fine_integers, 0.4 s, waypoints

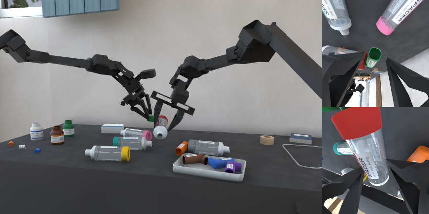R 465 -47 884, -19 36 -91, 26 -88 -40, 42. L 551 22 915, 18 -56 -81, 98 6 18, 44. Camera -369 -242 1060, 97 23 -12, 23 -97 1
46497,-4669,88364,-27064,-4117,1861,4196,55089,2155,91452,18083,18105,-3834,4403

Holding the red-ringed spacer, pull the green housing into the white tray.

46519,-4677,88378,-27064,-4111,1843,3217,55063,789,89876,18232,18010,-3847,4403
